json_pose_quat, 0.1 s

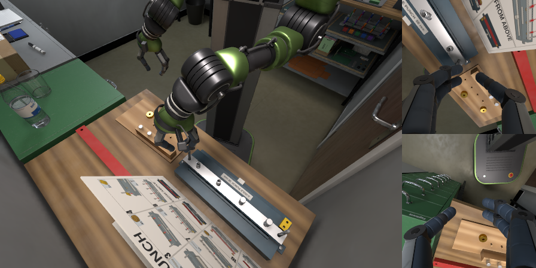R 151 -294 104, 0 0 -100, -6 100 0, 44, tips 0 -31 145, 12 30 147, -12 30 147. L 486 -45 149, -1 0 -100, 51 -86 -1, 21, tips 0 20 145, 12 -19 147, -12 -19 147. Base. Camera 733 97 604, -55 -17 -82, -33 95 2
{"right": {"position": [0.151, -0.294, 0.104], "rotation": [0.001, 0.028, -1.000, 0.000], "gripper": 0.044, "thumb": [0.000, -0.031, 0.145], "index": [0.012, 0.030, 0.147], "middle": [-0.012, 0.030, 0.147]}, "left": {"position": [0.486, -0.045, 0.149], "rotation": [0.002, -0.965, -0.262, 0.003], "gripper": 0.021, "thumb": [0.000, 0.020, 0.145], "index": [0.012, -0.019, 0.147], "middle": [-0.012, -0.019, 0.147]}, "base": [0.000, 0.000, 0.000]}

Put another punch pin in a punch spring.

{"right": {"position": [0.151, -0.293, 0.104], "rotation": [0.001, 0.028, -1.000, -0.001], "gripper": 0.045, "thumb": [0.000, -0.030, 0.145], "index": [0.012, 0.030, 0.146], "middle": [-0.012, 0.031, 0.147]}, "left": {"position": [0.461, -0.110, 0.126], "rotation": [0.000, -0.968, -0.249, 0.000]}}
